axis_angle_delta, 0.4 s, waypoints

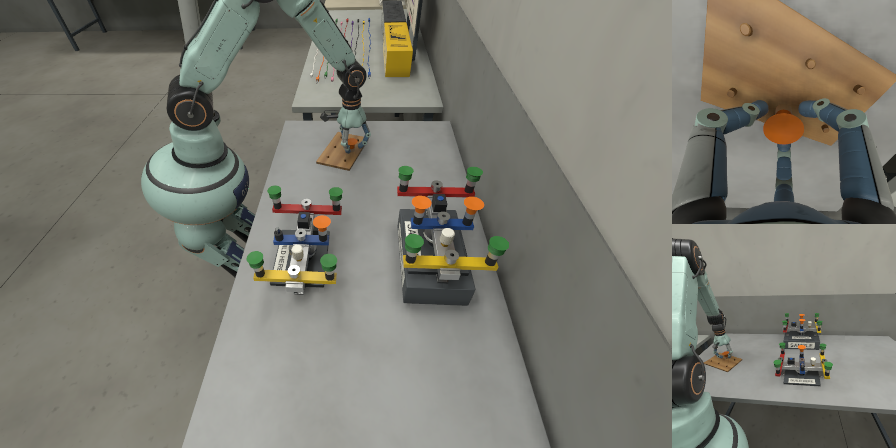R 413 152 33, 1 0 -100, 39 92 1, 41, tips 0 -29 146, 24 14 146, -24 14 145. Base. Camera 455 -877 723, -7 68 -73, 100 7 -3

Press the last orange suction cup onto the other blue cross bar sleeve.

position: -0.1 0.0 -0.2; rotation: -0.43 -0.88 -0.22 0.2; gripper: 3.5; thumb: 0.0 0.5 0.1; index: -0.4 -0.3 0.1; middle: 0.3 -0.3 0.2
